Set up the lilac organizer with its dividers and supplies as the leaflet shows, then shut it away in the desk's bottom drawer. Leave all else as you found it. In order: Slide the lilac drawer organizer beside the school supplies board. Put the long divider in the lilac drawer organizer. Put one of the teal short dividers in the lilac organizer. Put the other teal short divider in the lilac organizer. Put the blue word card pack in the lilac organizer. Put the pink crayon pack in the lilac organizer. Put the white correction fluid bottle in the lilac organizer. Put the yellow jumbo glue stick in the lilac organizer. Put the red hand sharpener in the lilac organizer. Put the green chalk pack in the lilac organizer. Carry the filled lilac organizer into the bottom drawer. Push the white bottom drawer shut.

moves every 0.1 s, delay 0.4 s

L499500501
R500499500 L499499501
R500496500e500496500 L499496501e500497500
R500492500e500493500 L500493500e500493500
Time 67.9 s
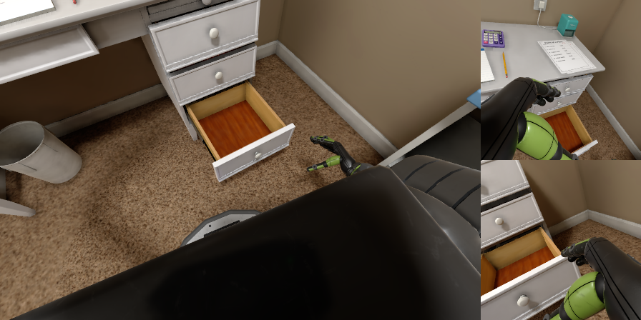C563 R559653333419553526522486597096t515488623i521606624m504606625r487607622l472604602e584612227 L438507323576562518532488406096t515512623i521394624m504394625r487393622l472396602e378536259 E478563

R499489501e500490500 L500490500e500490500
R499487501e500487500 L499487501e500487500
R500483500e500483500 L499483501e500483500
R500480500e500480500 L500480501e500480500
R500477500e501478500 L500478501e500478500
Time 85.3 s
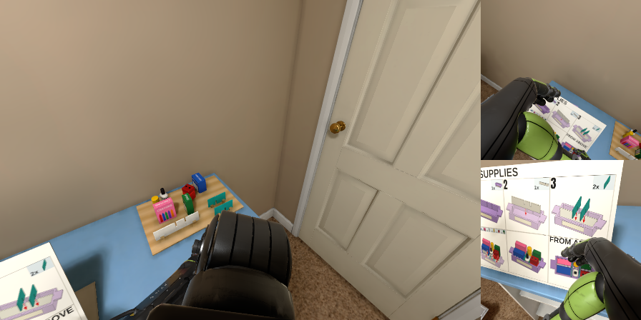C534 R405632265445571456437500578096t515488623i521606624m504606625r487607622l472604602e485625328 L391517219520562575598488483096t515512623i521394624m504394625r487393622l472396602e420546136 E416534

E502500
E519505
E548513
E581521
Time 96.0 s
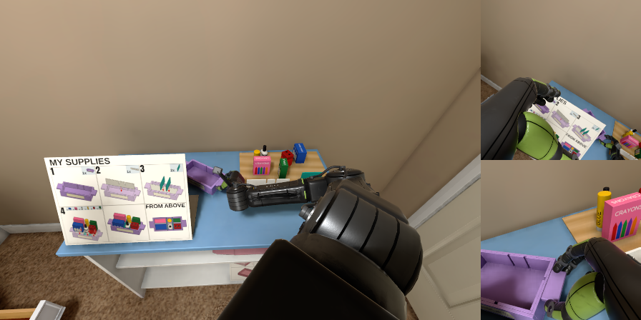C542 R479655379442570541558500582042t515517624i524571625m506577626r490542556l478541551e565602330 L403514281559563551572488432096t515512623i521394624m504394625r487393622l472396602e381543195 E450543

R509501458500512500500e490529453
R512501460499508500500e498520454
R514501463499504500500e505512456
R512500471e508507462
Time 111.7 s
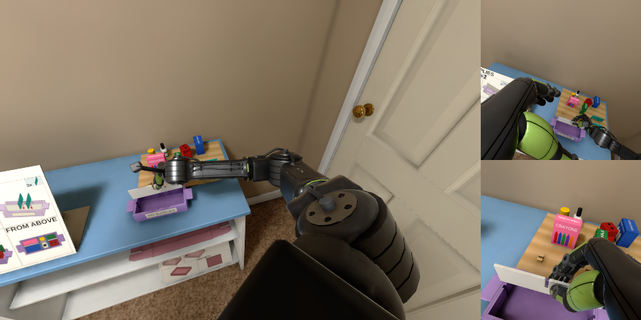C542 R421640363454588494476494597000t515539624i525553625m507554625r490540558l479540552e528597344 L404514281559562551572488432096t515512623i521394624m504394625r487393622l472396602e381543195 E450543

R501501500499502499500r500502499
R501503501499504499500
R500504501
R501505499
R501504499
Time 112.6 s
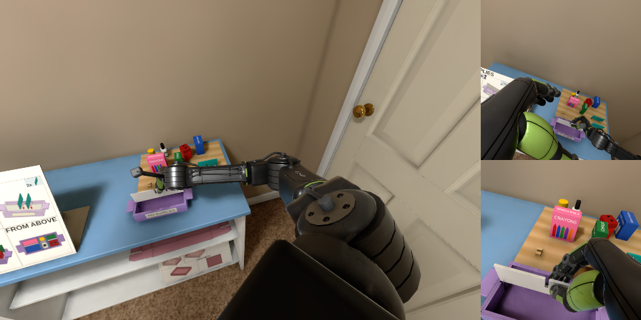C542 R422644362455589494479495598000t515539624i525553625m507554625r490543556l478542551e527599342 L404514281559562551572488432096t515512623i521394624m504394625r487393622l472396602e381543195 E450543

R500502499
R500502500
R501503499500500501500
R502503499500500502500
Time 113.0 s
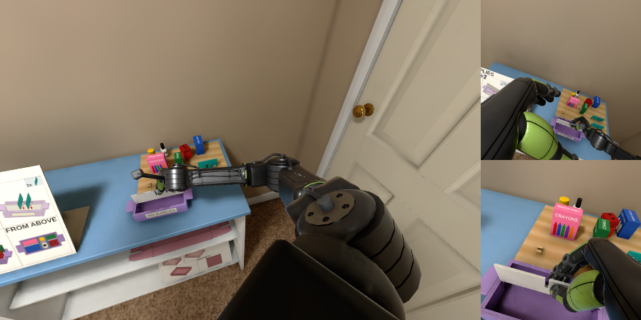C542 R422645362455589494479495598000t515539624i525553625m507554625r490543556l478542551e527600342 L404514280559563551572488432096t515512623i521394624m504394625r487393622l472396602e381543195 E450543

R502503500499500502500
hold
R501500500500500501500
hold
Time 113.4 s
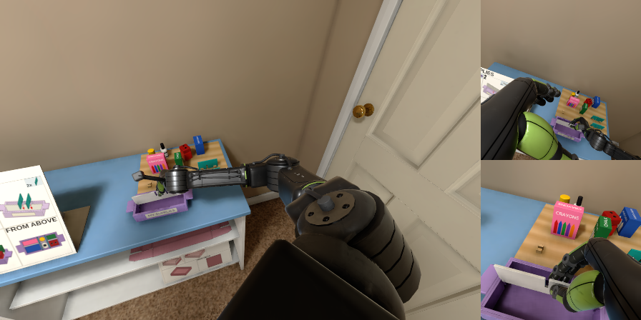C542 R422647362454589494479495598000t515539624i525553625m507554625r490543556l478542551e527600342 L404514280559562551572488432096t515512623i521394624m504394625r487393622l472396602e381543195 E450543

hold
hold
hold
R501502499
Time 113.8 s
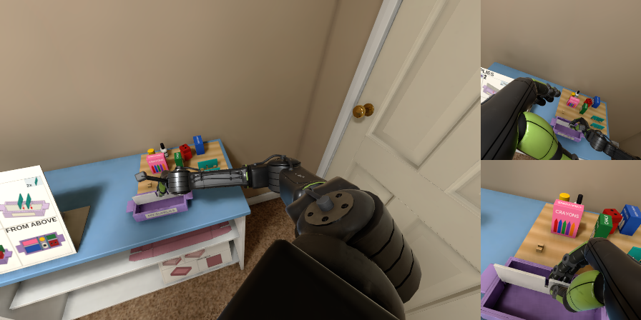C542 R422648362452588494479496598000t515539624i525553625m507554625r490543556l478542551e528600341 L404514280559563551572488432096t515512623i521394624m504394625r487393622l472396602e381543195 E450543

R501505499
R501508499500500501500
R501508499
R501508499
R501507500
R501506500
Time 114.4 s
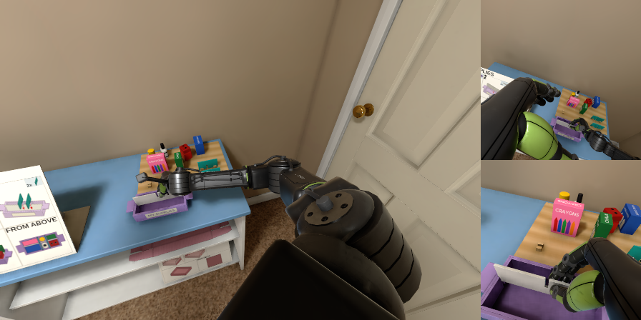C542 R422650363452588494479495598000t515539624i525553625m507554625r490543556l478542551e528601341 L404514280559562551572488432096t515512623i521394624m504394625r487393622l472396602e381543195 E450543

R500504499
hold
hold
hold
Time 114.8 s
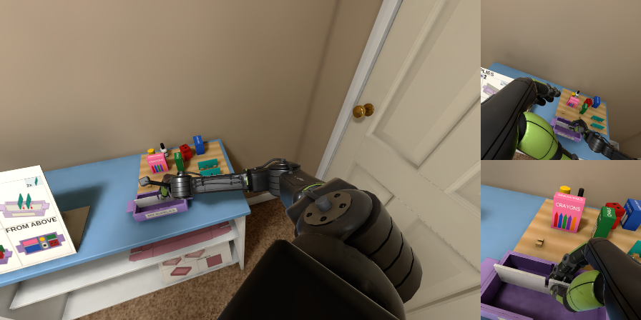C542 R422654363452587494479495598000t515539624i525553625m507554625r490543556l478542551e528602340 L404514280559563551572488432096t515512623i521394624m504394625r487393622l472396602e381543195 E450543

R501498499t501507498i498496499m499497499
R501496499t501500500i500499500m500499500
R501489499t500498500i500502500m500502500
R501481500t500496500i501504500m500504500
R504474502501500498500t500492500i500511500m500509500r500499502l500499501
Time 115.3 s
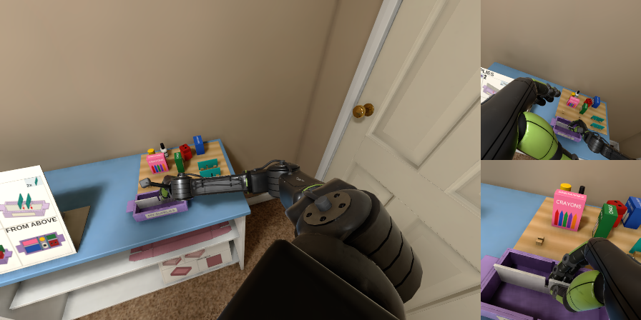C542 R422655363451587494479495598000t515539624i525553625m507554625r490543556l478542551e528603339 L404514280559562551572488432096t515512623i521394624m504394625r487393622l472396602e381543195 E450543

R509471507502500496500i500509500m500508500r500497503l500498505e504483511
R520474517502499492500t500496500i499506500m500505500r500498506l500499504
R532479527503498488500r500499504l501498504
R538485532504498486500l501499504
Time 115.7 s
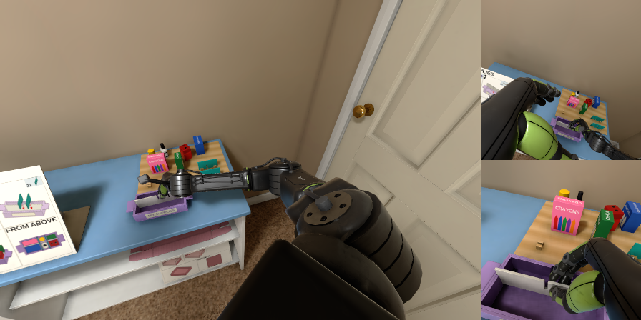C542 R422650363452587494479495598006t515536624i525556625m507557625r490543556l478542551e528602340 L404514280559562551572488432096t515512623i521394624m504394625r487393622l472396602e381543195 E450543

R539490533504498485500r500500502l501499504
R537494532504498485500
R536496531504498486500r500500502e512482506
R534498529504498487500r500500502
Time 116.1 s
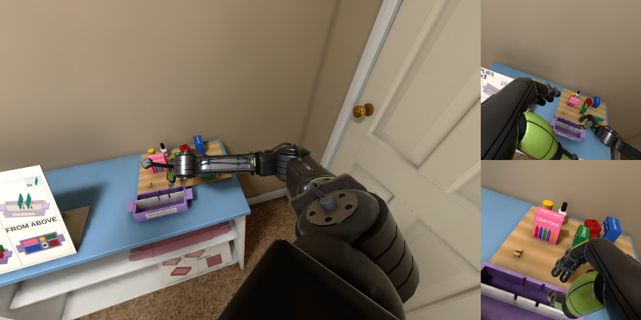C542 R433640372464593498477494597019t515530624i524564625m507563625r490540561l479539556e533593345 L404514280559562551572488432096t515512623i521394624m504394625r487393622l472396602e381543195 E450543

R531498527503498488500
R524498520502499490500r500500502l500500501
R517498513502499493500
R509498506
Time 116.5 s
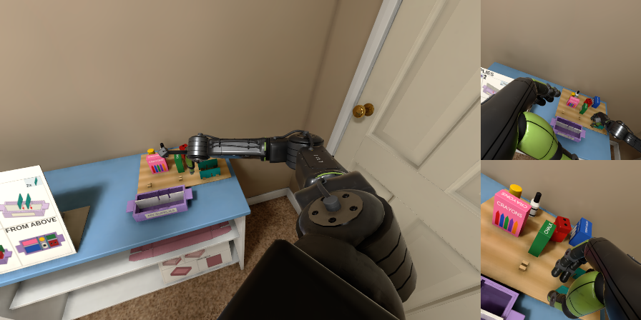C543 R447639385483599502473493596019t515530624i524564625m507563625r490540563l479539559e539585348 L403514281559563551572488432096t515512623i521394624m504394625r487393622l472396602e381543195 E450543

hold
hold
hold
hold
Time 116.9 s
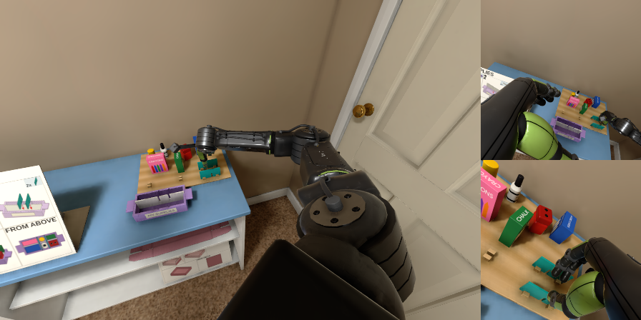C543 R459638395498600506470494595019t515530624i524564625m507563625r491540566l479539560e543582349 L403514281559563551572488432096t515512623i521394624m504394625r487393622l472396602e381543195 E450543

R499508499501500500500
R498517500
R498524500
R499527501
R500523501
R500516500
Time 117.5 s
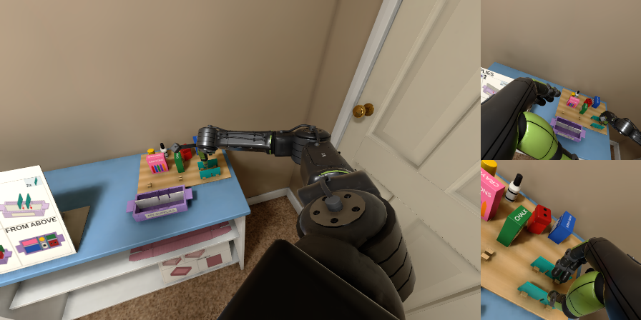C543 R459640395498600507470493595019t515530624i524564625m507563625r491540566l479539560e543582349 L404514281559563551572488432096t515512623i521394624m504394625r487393622l472396602e381543195 E450543

R500508499
hold
hold
hold
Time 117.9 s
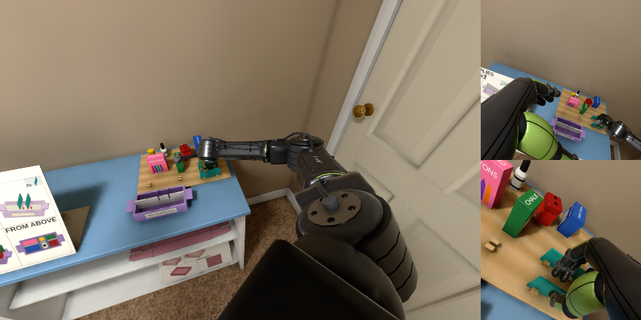C543 R458651396498600507470493595019t515530624i524564625m507563625r491540566l479539560e540587347 L403514281559563551572488432096t515512623i521394624m504394625r487393622l472396602e381543195 E450543

hold
hold
R500497499
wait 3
Rt500505500i500495500m500495500
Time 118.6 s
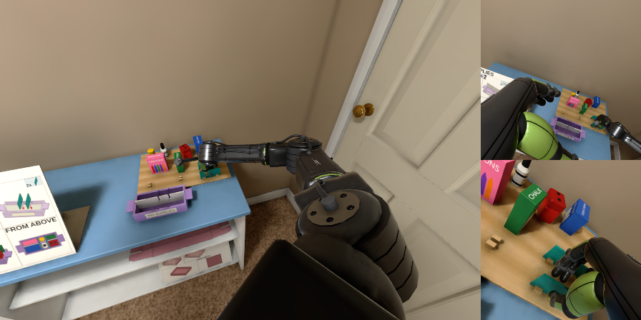C543 R458653396498600507470493595019t515530624i524564625m507563625r491540566l479539560e539588347 L404514280559563551572488432096t515512623i521394624m504394625r487393622l472396602e381543195 E450543

hold
Rt500505500i500494500m500495500
Rt500504500i500494500m500495500
Rt500504500i500494500m500495500
Rt500504500i500494500m500494500
